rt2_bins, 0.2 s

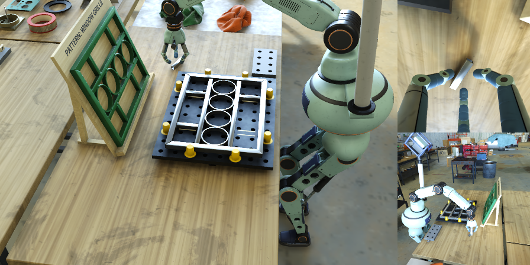R 611 -159 32, 0 0 -100, 93 -37 0, 42, tips 0 -29 147, 25 15 146, -25 15 147. Base. Camera 270 1486 1098, 11 -74 -67, -99 -14 -1

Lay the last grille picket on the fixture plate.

0 128 128 119 128 128 128 179 128 128 128 128 128 128 128 128 128 128 128 128
